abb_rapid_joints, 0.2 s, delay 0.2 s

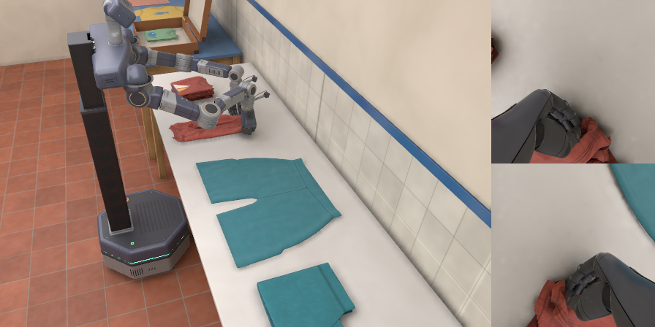R joints 17 71 -77 52 64 -90 123, 604 -110 20, 0 55 -84, 1 -84 -55, 0, tips 16 45 120, 21 57 124, 4 60 124, -13 60 122, -28 61 109. L joints 3 71 -71 44 60 -91 128, 605 26 21, 0 -54 -84, -1 -84 54, 1, tips 16 -44 120, 21 -58 124, 4 -61 124, -13 -60 122, -28 -62 109. Torso joints 541. Base. Camera -24 -1840 1226, 26 74 -62, 95 -33 1
T_ROB_R: MoveAbsJ [16.6,71.0,-77.1,52.0,63.9,-90.0,123.4], vmax, fine, tool0;
T_ROB_R: g_MoveTo 0.0;
T_ROB_R: Set_thumb [16.3,44.8,120.0];
T_ROB_R: Set_index [21.1,57.0,123.5];
T_ROB_R: Set_middle [4.3,59.7,123.8];
T_ROB_R: Set_ring [-13.0,59.7,122.1];
T_ROB_R: Set_little [-27.9,61.3,109.4];
T_ROB_L: MoveAbsJ [2.8,71.0,-71.5,43.5,60.4,-90.5,127.8], vmax, fine, tool0;
T_ROB_L: g_MoveTo 0.6;
T_ROB_L: Set_thumb [16.4,-44.0,120.1];
T_ROB_L: Set_index [20.9,-58.0,123.6];
T_ROB_L: Set_middle [3.8,-61.3,123.9];
T_ROB_L: Set_ring [-12.8,-60.4,121.7];
T_ROB_L: Set_little [-27.6,-62.3,109.2];
Set_torso [541.3];
Set_base [0.0,0.0,0.0];

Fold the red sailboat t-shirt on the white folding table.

T_ROB_R: MoveAbsJ [15.9,70.9,-77.0,51.5,63.8,-89.8,123.6], vmax, fine, tool0;
T_ROB_R: Set_thumb [16.1,49.7,118.7];
T_ROB_R: Set_index [20.1,53.5,123.2];
T_ROB_R: Set_middle [4.3,55.9,122.9];
T_ROB_R: Set_ring [-13.0,55.7,121.9];
T_ROB_R: Set_little [-27.9,57.6,109.4];
T_ROB_L: MoveAbsJ [2.0,70.9,-71.3,42.6,60.3,-90.0,127.7], vmax, fine, tool0;
T_ROB_L: g_MoveTo 0.0;
T_ROB_L: Set_thumb [16.5,-49.5,119.3];
T_ROB_L: Set_index [21.0,-52.8,122.7];
T_ROB_L: Set_middle [3.8,-58.4,123.7];
T_ROB_L: Set_ring [-12.8,-57.4,121.7];
T_ROB_L: Set_little [-27.7,-59.3,109.2];
Set_base [0.2,-0.2,0.0];
